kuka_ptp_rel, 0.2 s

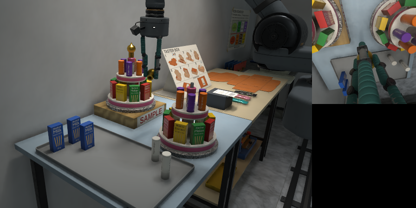R joints -12 18 34 88 -20 67 34, 624 -12 240, 2 -3 -100, -84 -55 0, 36. Torso joints 792. Base. Camera 113 723 447, 52 -78 -34, -82 -57 4

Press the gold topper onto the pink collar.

PTP_REL {A1 -3.56, A2 0.68, A3 -5.35, A4 3.23, A5 -7.61, A6 1.23, A7 6.79}
GRIP(25.0)
